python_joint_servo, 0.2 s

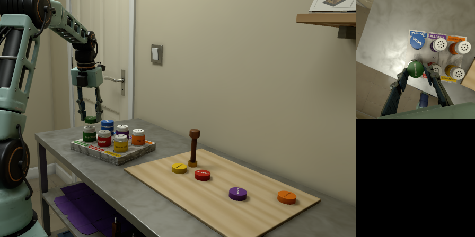R joints -47 23 -2 85 0 64 5, 422 391 137, 11 9 -99, 64 -76 1, 48. Torso joints 236. Base. Camera -78 -723 450, 62 74 -25, 77 -63 5
arm.servo_j([-0.819, 0.394, -0.035, 1.492, -0.005, 1.112, 0.088])
arm.gripper.move(0.048)
torso.move(0.236)
base.move(0.000, 0.000, 0.000)

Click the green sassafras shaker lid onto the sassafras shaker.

arm.servo_j([-0.829, 0.399, -0.028, 1.511, -0.002, 1.084, 0.096])
arm.gripper.move(0.034)
